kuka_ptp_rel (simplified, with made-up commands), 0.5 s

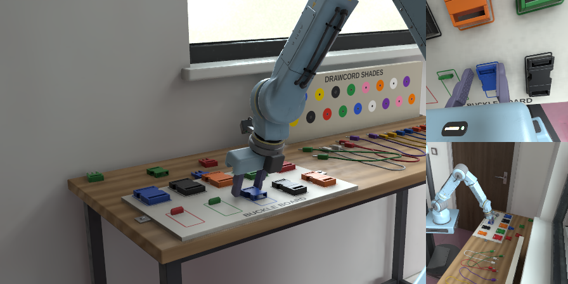R joints 29 31 23 124 117 -18 78, 526 -99 825, 33 -12 -94, -34 -94 0, 43. Torso joints 430. Base. Camera -1 738 1160, 58 -78 -24, -80 -60 -3

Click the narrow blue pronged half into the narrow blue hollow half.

PTP_REL {A1 4.51, A2 -0.24, A3 5.42, A4 -2.38, A5 7.50, A6 -4.27, A7 -6.45}
GRIP(41.1)
